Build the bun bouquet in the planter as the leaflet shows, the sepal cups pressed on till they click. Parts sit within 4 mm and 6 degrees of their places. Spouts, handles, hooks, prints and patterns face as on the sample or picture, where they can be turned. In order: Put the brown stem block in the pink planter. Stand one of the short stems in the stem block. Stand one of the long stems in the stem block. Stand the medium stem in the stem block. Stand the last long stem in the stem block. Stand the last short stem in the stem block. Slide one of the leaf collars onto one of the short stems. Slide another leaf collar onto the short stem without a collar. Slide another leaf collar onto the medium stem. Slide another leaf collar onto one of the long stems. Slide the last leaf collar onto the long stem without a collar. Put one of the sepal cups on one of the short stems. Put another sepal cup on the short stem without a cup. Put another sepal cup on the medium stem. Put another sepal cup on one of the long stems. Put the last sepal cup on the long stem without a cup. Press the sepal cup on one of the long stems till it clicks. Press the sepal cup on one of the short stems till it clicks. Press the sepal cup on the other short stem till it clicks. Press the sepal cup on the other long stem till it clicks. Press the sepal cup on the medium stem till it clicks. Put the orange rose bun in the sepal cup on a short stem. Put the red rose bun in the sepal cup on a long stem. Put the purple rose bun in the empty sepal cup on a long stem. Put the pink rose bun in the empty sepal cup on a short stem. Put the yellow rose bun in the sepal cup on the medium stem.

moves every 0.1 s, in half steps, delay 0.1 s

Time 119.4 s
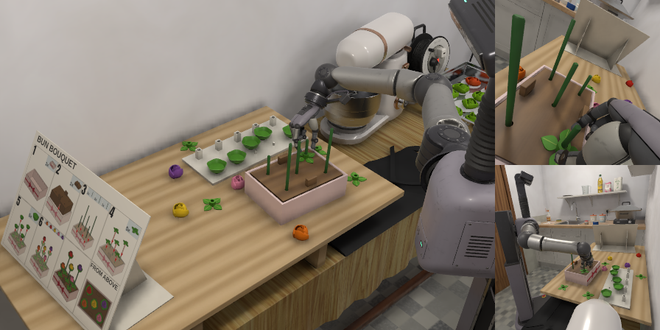C537 R545737593516593467410501457020t513517605i513562606m506537559r492534553e618686579

R490478532500526500500m500500503r500500502
R488490549500536500500m500500502
R487496561500544500500
R491504570500548500500
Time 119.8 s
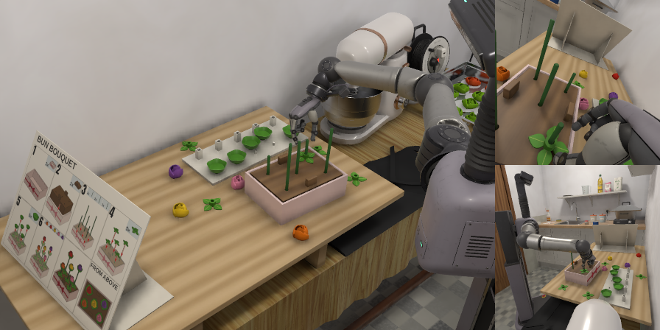C537 R543735599511593465404501473022t513516605i513563606m506537562r492534555e619686579

R497506572500550500500
R505510572500550500500
R511512571500550500500
R519514569502550500500
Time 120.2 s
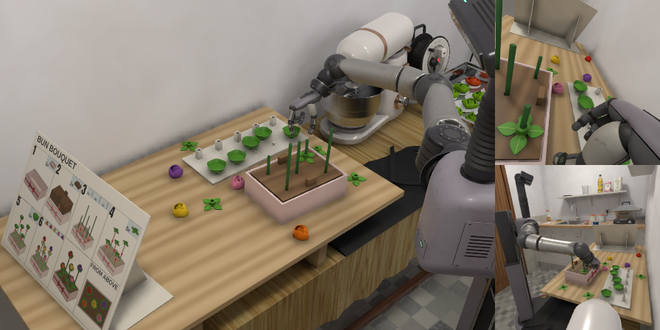C537 R543737611501593463400501500022t513516605i513563606m506537562r492534555e619686579

R527516565502550500500
R537516560502550500500
R545518556500550500500
R552518548500550500500
